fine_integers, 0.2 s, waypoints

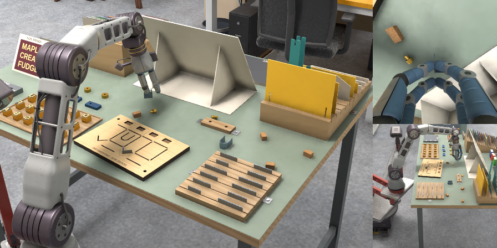R 810 334 896, 23 -9 -97, 36 93 -1, 0, tips 18 -7 146, 18 7 146, -18 6 146, -18 -5 146. Base. Camera 124 -1143 1758, 41 74 -53, 87 -50 -3
80974,33437,89574,5249,28504,-739,0,1842,-669,14591,1842,664,14578,-1842,594,14621,-1842,-519,14632,0,0,0

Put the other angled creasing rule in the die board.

79336,32547,90971,6771,28313,-822,0,1842,59,14244,1842,-540,14033,-1842,-660,13985,-1842,796,13989,-13,15,0
